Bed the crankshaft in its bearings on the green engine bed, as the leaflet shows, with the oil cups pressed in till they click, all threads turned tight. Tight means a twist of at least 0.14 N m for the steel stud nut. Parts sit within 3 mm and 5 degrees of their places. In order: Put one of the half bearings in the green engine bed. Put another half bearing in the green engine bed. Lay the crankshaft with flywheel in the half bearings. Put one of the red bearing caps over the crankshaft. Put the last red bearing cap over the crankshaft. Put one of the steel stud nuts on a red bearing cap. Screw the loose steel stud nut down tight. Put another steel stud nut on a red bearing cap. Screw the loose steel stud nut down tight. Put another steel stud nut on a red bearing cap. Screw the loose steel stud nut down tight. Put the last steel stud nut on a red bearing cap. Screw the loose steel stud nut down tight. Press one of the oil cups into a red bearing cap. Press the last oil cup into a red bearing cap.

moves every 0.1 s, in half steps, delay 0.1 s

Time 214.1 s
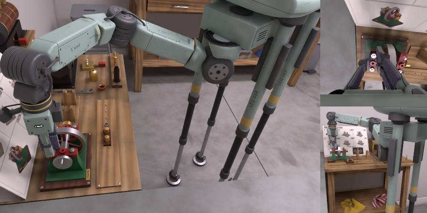C541 R439637361500600500489500599013e474587444

R500500500500462500504
R501500497500416500500
R501500495500394500500
R502500496500400500500
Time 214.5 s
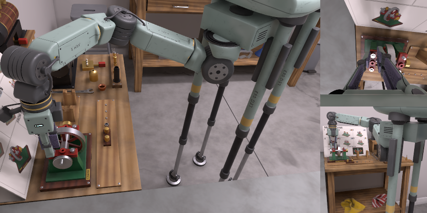C541 R439637361500600500464500593018e473589444

R502500499500436500500
R500500500501482502492
R500500500501538502500
R497500502500584500500
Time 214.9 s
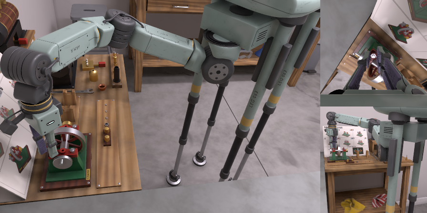C541 R439637361500600500425500566015e473591444

R495500503500606500500
R496500505500604500500
R497500502500568500500
R497500502500520500510
